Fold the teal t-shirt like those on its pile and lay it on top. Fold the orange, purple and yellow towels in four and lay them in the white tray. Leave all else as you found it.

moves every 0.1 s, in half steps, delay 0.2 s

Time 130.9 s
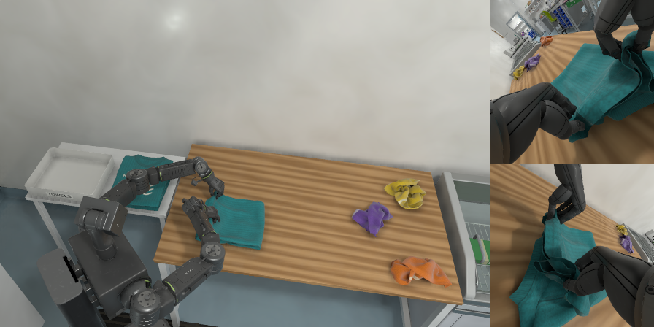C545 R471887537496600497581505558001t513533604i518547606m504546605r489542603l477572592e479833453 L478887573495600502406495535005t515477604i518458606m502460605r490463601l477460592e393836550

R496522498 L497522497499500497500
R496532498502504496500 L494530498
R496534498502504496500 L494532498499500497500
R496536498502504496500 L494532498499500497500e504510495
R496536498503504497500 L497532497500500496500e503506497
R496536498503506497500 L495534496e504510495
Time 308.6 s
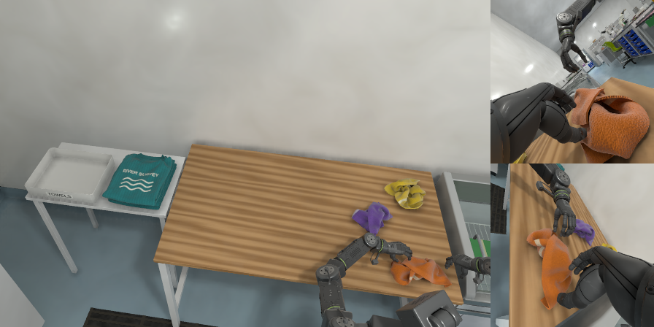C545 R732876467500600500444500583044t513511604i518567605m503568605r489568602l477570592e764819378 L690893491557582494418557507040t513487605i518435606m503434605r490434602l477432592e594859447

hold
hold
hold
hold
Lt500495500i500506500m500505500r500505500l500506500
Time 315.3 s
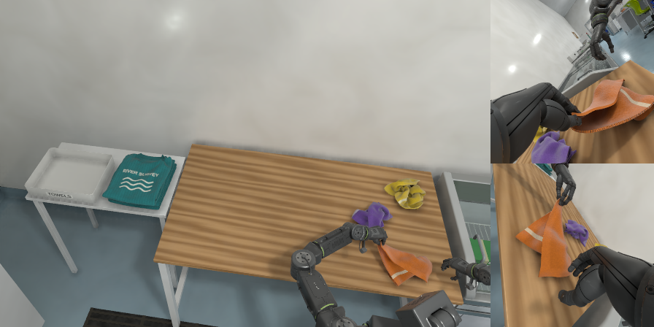C545 R727881467496599512453487587034t513516604i518563605m503563605r489562602l477565592e765822374 L664876502541591509412542481000t513467605i519457606m504457606r489462602l476460592e566840451

R450538494530522517500t499495501i500502501m500500501
R460540496529520514500
R470540500530518510500
R477542503529516508500
R481544505529514508500
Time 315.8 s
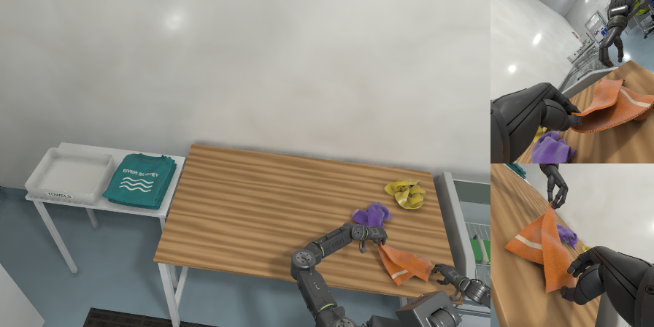C545 R718889467489594534470465589028t513520604i518560605m503561605r489562602l477564592e766831371 L664876502541591509412542481000t513467605i519457606m504457606r489462602l476460592e566840451

R481546503527514507500
R482544501526514506500
R487532501520510504500
R492516499512506503500
hold
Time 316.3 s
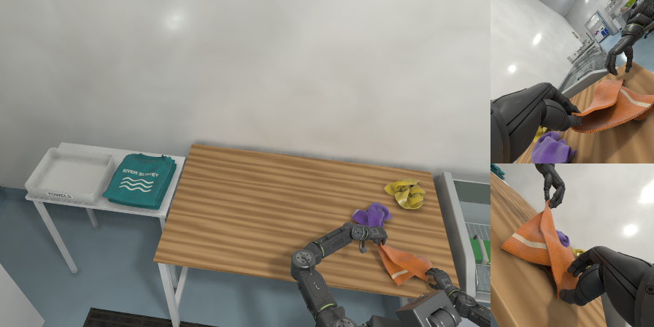C545 R714898469489585552482447583031t512518604i518561606m503561606r489562602l477564592e763847368 L664876502541591509412542481000t513467605i519457606m504457606r489462602l476460592e566840451

hold
hold
hold
R498506506
R496512514
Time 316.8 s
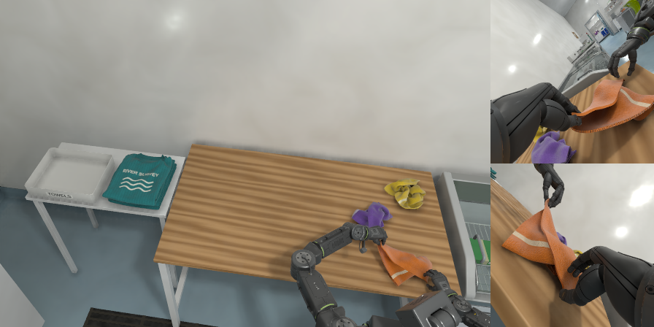C545 R713900469489582556485443580031t512518604i518561606m503561606r489562602l477564592e762852367 L664876502541591509412542481000t513467605i519457606m504457606r489462602l476460592e566840451

R494518519e490514524
R493518521
R493512521
R494504519
R497500518
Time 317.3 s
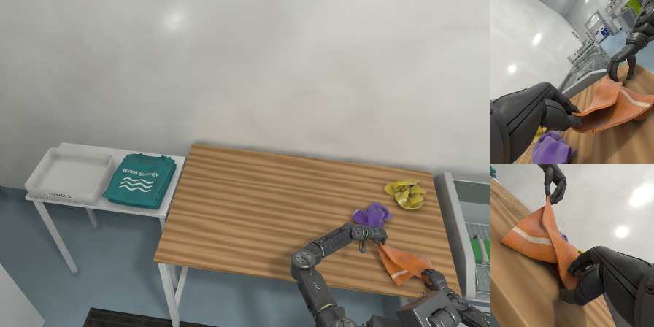C545 R712903473489582556485443580031t512518604i518561606m503561606r489562602l477564592e760854370 L664876502541591509412542481000t513467605i519457606m504457606r489462602l476460592e566840451

R496500516
hold
R498500506
hold
Rt501498501
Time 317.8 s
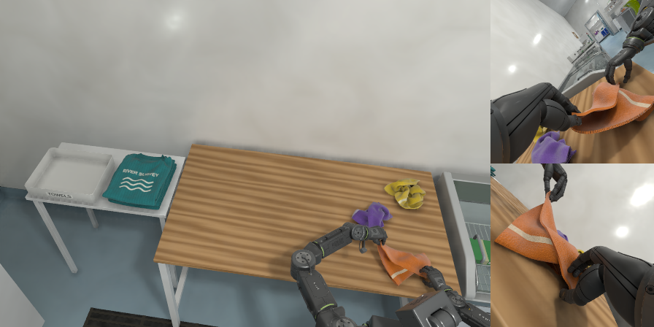C545 R712903476489582556485443581031t512518604i518561606m503561606r489562602l477564592e759855373 L664876502541591509412542481000t513467605i519457606m504457606r489462602l476460592e566840451

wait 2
Rt500505500i500494500m500494500r500495500l500495500
hold
Rt500506500i500494500m500494500r500495500l500495500
Rt500505500i500494500m500494500r500495500l500495500
Rt500504500i500494500m500494500r500495500l500495500
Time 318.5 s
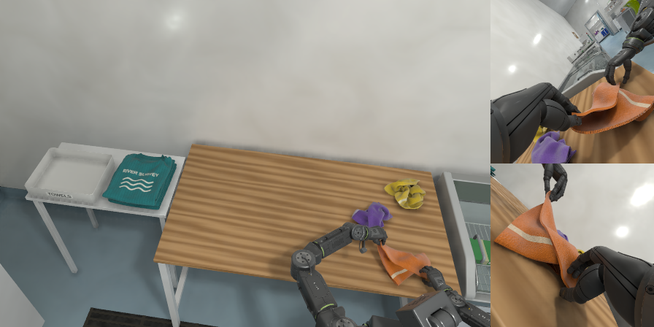C545 R712903476489582556485443581024t513521605i518558606m503558606r489558602l477560592e759855374 L664876502541591509412542481000t513467605i519457606m504457606r489462602l476460592e566840451

Rt500505500i500494500m500494500r500495500l500495500
Rt500505500i500493500m500494500r500495500l500495500
Rt500505500i500494500m500494500r500495500l500494500
Rt500506500i500493500m500494500r500495500l500494500
Rt500506500i500493499m500494499r500494500l501494500
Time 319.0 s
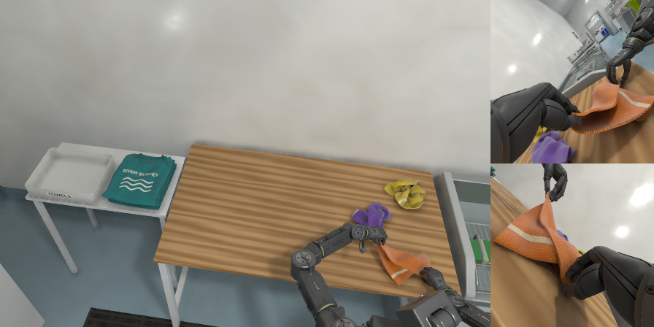C545 R712903476489582556485443580009t513528605i518549606m503549606r489551602l476553592e759855374 L664876502541591509412542481000t513467605i519457606m504457606r489462602l476460592e566840451

Rt500506499i500493498m500494499r500494500l501494500
Rt500506499i500494498m500494499r500494500l500494500
Rt500507500m500496500r500494500l500494500
Rr500495500l500495500
Ri499499500
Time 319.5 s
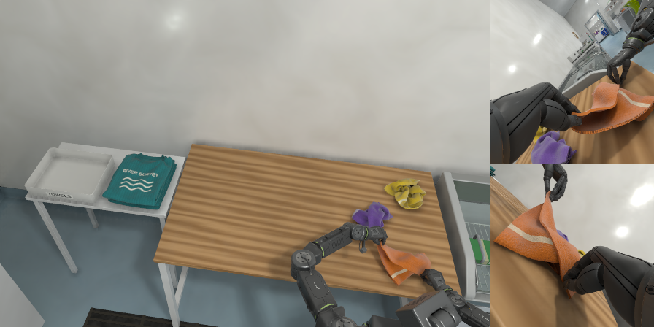C545 R712903476489582556485443580000t512534605i518542605m503541605r489543603l477544592e759855374 L664876502541591509412542481000t513467605i519457606m504457606r489462602l476460592e566840451

Rt502518493i498491496m501495497
Rt503529487i497484493m501491495
Rt505536480i497479489m501489493
hold
Rt505532482
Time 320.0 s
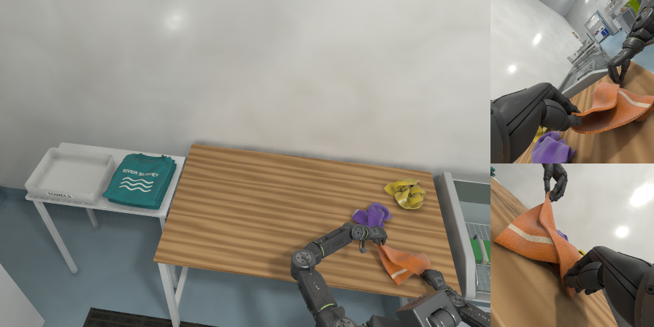C545 R712903476489582556485443580000t512538605i518543606m504539606r489538603l477539592e759855374 L664876502541591509412542481000t513467605i519457606m504457606r489462602l476460592e566840451

Ri497481490m501490494
hold
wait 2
Rt506529483
hold
hold
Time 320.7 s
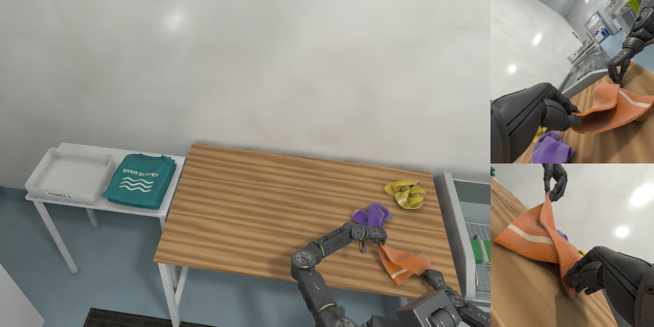C545 R712903476489582556485443580000t511543604i518541605m502539605r489538603l477539592e759855374 L664876502541591509412542481000t513467605i519457606m504457606r489462602l476460592e566840451

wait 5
R499498497
R500492496t505522488i498486493m502494496r500504500l499504501
R500488494t502499499i500504500m500510501r498517502l497514502
R499484491t501474502i500523501m499527501r499527501l499529501
R500482489t501469502i501527500m500527501r500530500l501529499
R502482490m500521500r501519498
R499482491t500481499i499513499m500512499r501510498
R500486494r501503499l501503499
